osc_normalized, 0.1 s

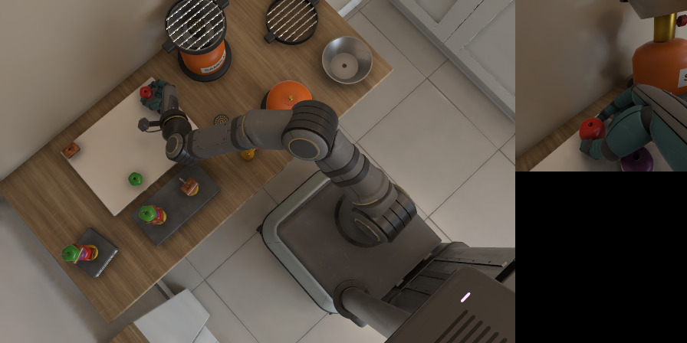R 634 200 25, 75 35 -56, 42 -91 0, 15, tips 13 18 104, 13 55 105, 5 37 60. Base. Camera 182 243 1084, 12 -11 -99, -66 -75 0

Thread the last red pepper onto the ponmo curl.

[0.000, 0.000, 0.000, 0.000, 0.000, 0.000, 1.00, 0.000, 0.000, 0.000, 0.000, 0.000, 0.000, 0.000, 0.001, -0.010, 0.000, 0.000, 0.000]
